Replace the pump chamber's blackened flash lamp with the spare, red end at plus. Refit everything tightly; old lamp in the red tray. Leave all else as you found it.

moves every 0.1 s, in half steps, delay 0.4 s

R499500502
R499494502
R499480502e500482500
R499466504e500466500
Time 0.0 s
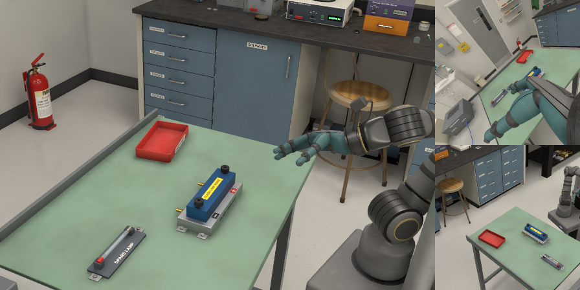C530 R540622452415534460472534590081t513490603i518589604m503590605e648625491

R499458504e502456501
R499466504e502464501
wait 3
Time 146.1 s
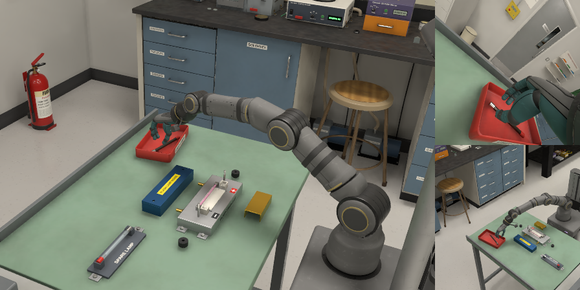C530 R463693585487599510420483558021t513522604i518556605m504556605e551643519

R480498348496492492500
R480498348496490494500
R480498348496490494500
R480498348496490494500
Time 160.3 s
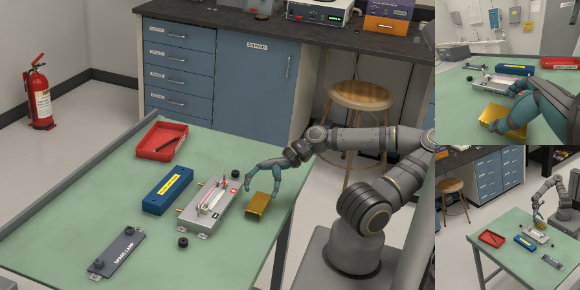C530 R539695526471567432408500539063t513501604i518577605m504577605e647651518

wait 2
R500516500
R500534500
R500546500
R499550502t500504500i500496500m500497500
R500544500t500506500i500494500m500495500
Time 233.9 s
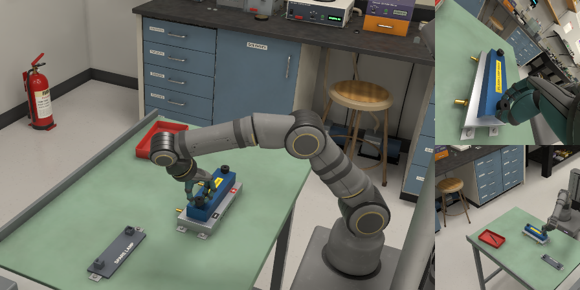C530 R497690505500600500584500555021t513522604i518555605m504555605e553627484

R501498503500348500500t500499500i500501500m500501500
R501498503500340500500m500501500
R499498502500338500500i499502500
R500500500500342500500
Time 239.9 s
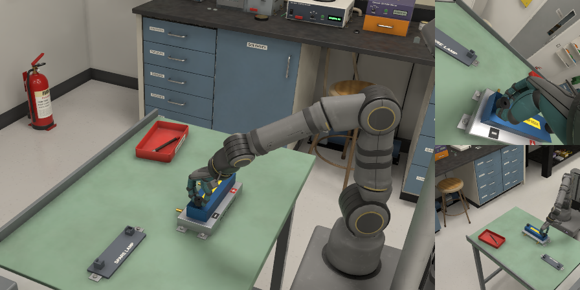C530 R497690505501600498433502574017t514525604i518556605m503553605e589611485

R501500503501656498500t502517495i499491497m500498499
R501500503501630498500
R501498503501596498500t502512497i499493498m500499500
Rt501503500i500498500
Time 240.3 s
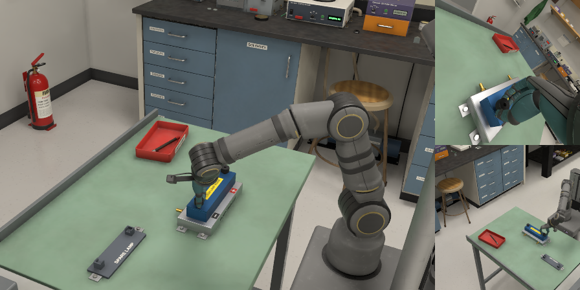C530 R497690505500600499513501599017t513523604i518554605m503551604e570616483

Rt501499500i500501500m500501500
R501498503500502500500t501499500i500501500
R501500503500486500500t501499500i500502500m500502500
R501500503500460500500t501499500i500503500m500503500
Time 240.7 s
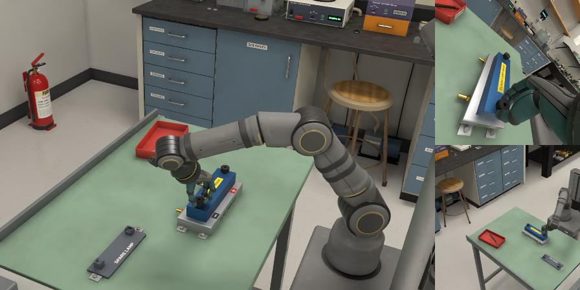C530 R497690505500600500578500563017t512523604i518554605m503552604e555625484

R501500504499432502500t501497499i500504500m500507500
R501498504499396502500t500497499i500504500
R499498502500368500500i500503500m500505501
R499498502500350500500t500499500
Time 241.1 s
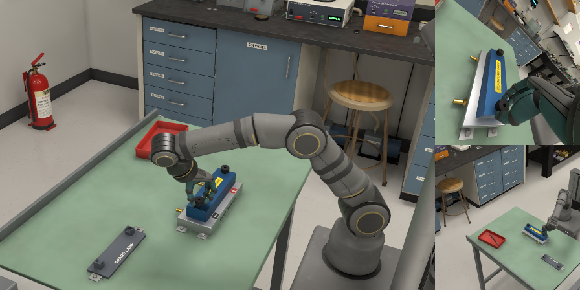C530 R497690505500600500583500556022t512520605i518555605m503553604e553626484

R500498500500342500500t500501500i500501500
R501500503500338500500m500501500
R500500500500340500500
R500500500502352501500
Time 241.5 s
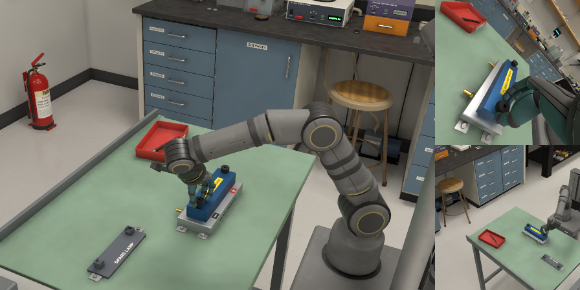C530 R497690506500600500548500588030t513517604i518560605m503559605e562620483

R501500498500364500500
R500498500499380502500
R499498502499394502500
R497496503501406503500
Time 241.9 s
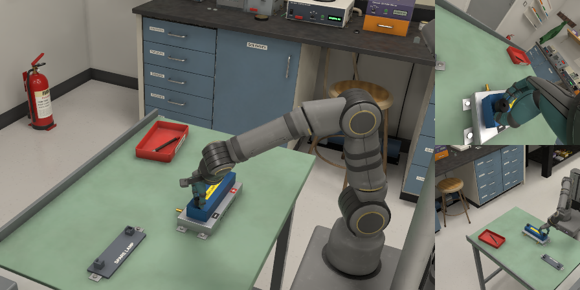C530 R497690506500600499463501593030t513518604i518561605m503561605e582612485

R496498505501414503500
R497498503501414503500
R497498503499410502500
R496498501499404502500
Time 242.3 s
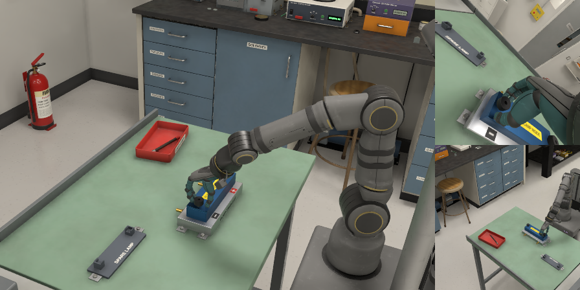C530 R498690505501600499412502547030t513518604i518561605m503561605e592611486

R494496498499396504500
R494496498499378504500
R496496499499358504500
R497498501499344502500
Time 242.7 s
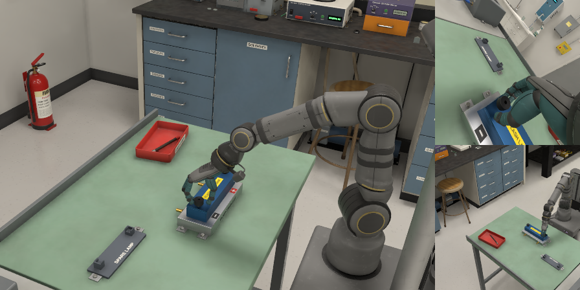C530 R498691506501600500400501508031t513518604i518561605m503561605e591611488

R499500502497338501500
R500500500497338501500e374566525
R503500499496346499500t500503500i500497500m500496500
R503500499498368499500t500504500i500496500m500495500
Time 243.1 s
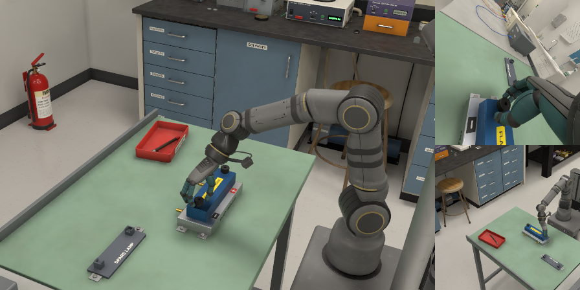C530 R497690505501600501418501443031t513518604i518561605m503561605e580613489

R502500501498398499500i500496500
R502500501498438499500t500503500i500496500m500495500
Rt500503500i500496500m500495500
Ri500501500m500495500
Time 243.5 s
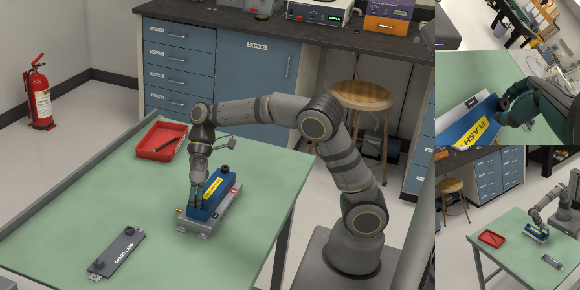C530 R497690505500600501492501400029t513518604i518560605m503560605e560622493

Rt500499500i500499500m501500500
Rt500506499i500495499m501498499
Rt500510498i499492498m501497498
R501498503500528500500t500509498i499494498
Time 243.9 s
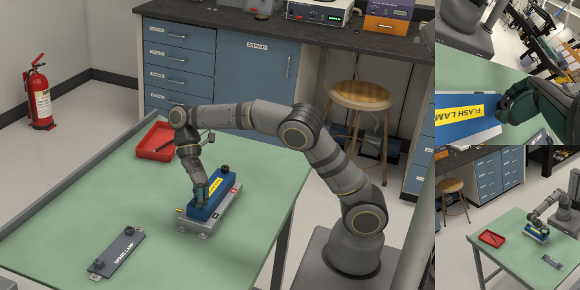C530 R497690505500600500537500407021t513522604i518556605m503554605e553628494

R499498502500566500500t501509497i499494498
R499498502502608501500t501510497
R499498502500638500500t501509498m500496499
R499498502500654500500i500493498
R501498504500660500500t501509498
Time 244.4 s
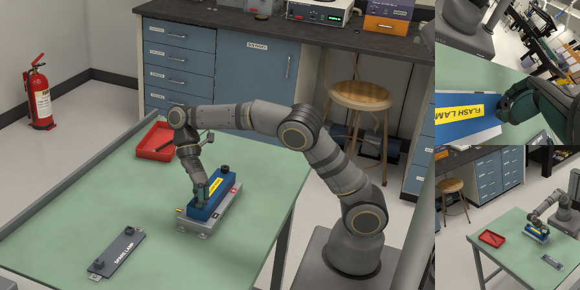C530 R497690505500600500535500406018t513523604i518555605m504554605e553628494

R501498504500662500500t501511497i500492498m500495498
R503500505499660502500t501513496i499491497
R503500505499644502500
R503500505499622502500i499490497
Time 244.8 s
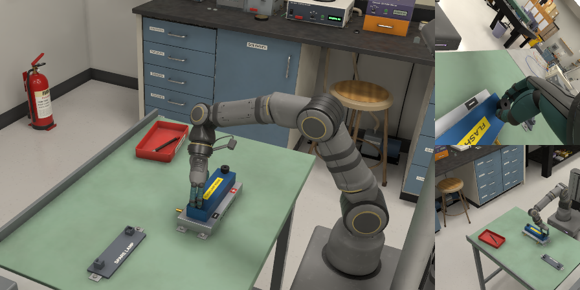C530 R497690505500600501471501404018t513523604i518555605m504554605e565619492

R501498504499602502500m500494498
R501498504501590503500t501511497
R499498504501584503500
R499498504502582501500
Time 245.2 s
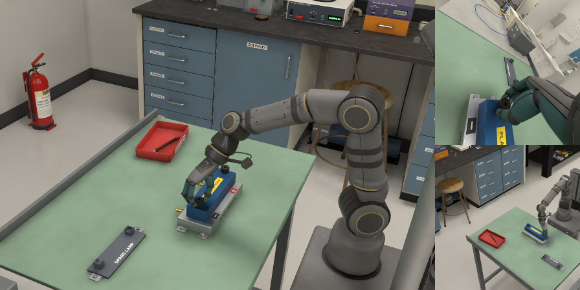C530 R497690505501600500408501461018t513525604i518556605m503554605e585612488

R499498504502582501500
R501500504502586501500
R501500504502606501500
R500498506503628499500
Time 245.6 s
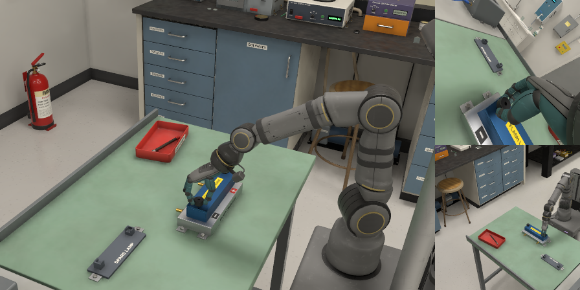C530 R497690505501600499401501514017t514525604i518556605m503554605e593611487

R500498506503648499500
R500498506504658499500
R503498505504662499500e378536482
R503498505504662499500t499513496
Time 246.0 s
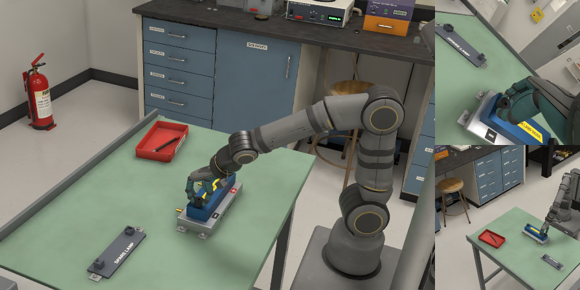C530 R497690505500600498418501558017t514525604i518556605m503554605e591611486

R503498503503662499500
R504498501503658499500
R502498501501636498500t500515496i499493498m501498499
R502498501501604498500t500512497i499494499
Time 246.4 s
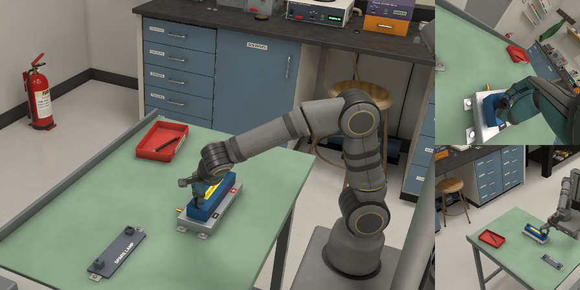C530 R497690505500600499487501599017t514523604i518554605m503552605e576614484

R502498501501562498500t500505499i500498500m500499500
Rt500499500i500500499m499500500
R503498503498506499500t500499500i500501500m499501500
R501500503498490499500t500498500i500502500m500502500
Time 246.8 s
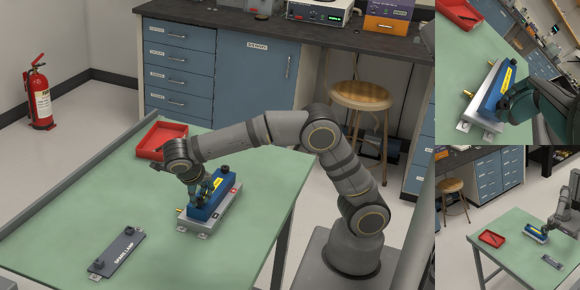C530 R497690505499600500566501575018t513522604i518553605m503552605e558623482

R501500503498464499500t500498500i500502500m500503500
R501500503500438500500t500496500i500504500m500506500
R501498503500402500500i500504500m500506500
R501498504500374500500t500499500
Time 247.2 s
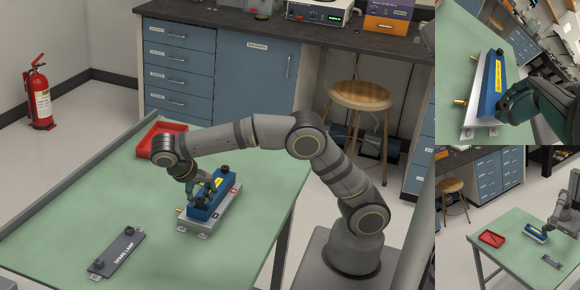C530 R497690505500600500584500554021t513520604i518555605m503553605e553627483

R499498502500352500500i500502500m501503500
R499498502500342500500
R500500500500338500500
R500500500500340500500
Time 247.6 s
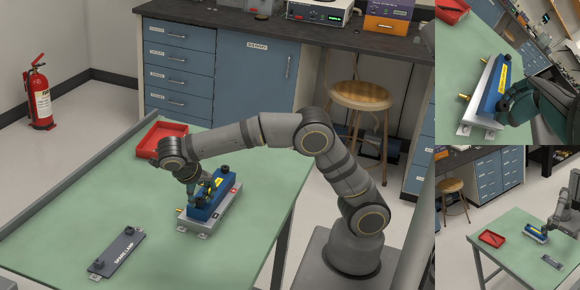C530 R497690505500600500566500575029t513517604i518559605m503558605e558623482

R500500500500350500500
R500500500499362502500
R500498500499376502500
R499498502499392502500
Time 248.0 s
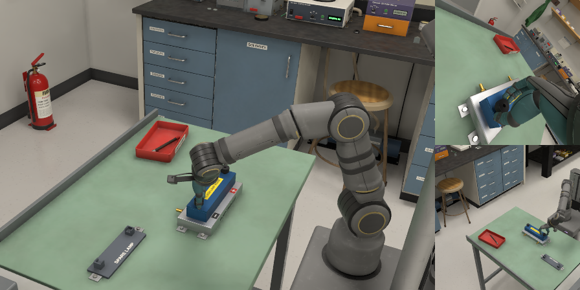C530 R497690506500600500500500600031t513517604i518560605m504561605e576614483

R497496503501404503500
R497498503501414503500
R497498503501414503500
R497498503499412502500
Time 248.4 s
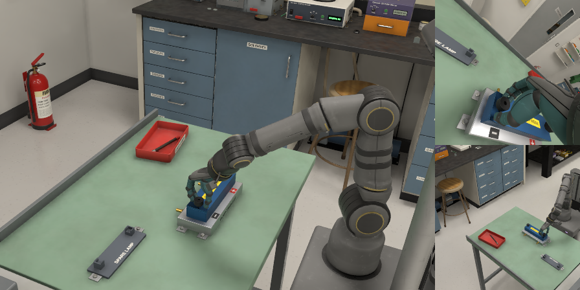C530 R498691505502600499421502562031t513517604i518561605m504561605e591611486

R497498501499408502500
R496496501499402504500
R496496499499384504500
R496496501499364504500
